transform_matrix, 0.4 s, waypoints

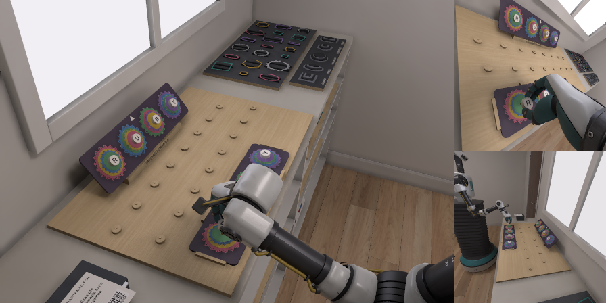R 486 -328 77, 2 -1 -100, 70 -71 2, 21, tips 15 29 124, 24 65 125, 6 65 125, -10 43 56, -22 41 51. Base. Camera 264 256 756, 28 -74 -61, -93 -37 2
matrix: 0.714 0.700 0.020 0.486 0.700 -0.714 -0.015 -0.328 0.004 0.024 -1.000 0.077; gripper: 0.021; thumb: 0.015 0.029 0.124; index: 0.024 0.065 0.125; middle: 0.006 0.065 0.125; ring: -0.010 0.043 0.056; little: -0.022 0.041 0.051
base: 0.000 0.000 0.000

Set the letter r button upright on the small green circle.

matrix: 0.714 0.700 0.020 0.485 0.700 -0.714 -0.013 -0.330 0.005 0.024 -1.000 0.076; gripper: 0.006; thumb: 0.016 0.042 0.120; index: 0.023 0.058 0.123; middle: 0.006 0.059 0.123; little: -0.021 0.041 0.051
base: 0.000 -0.001 0.001
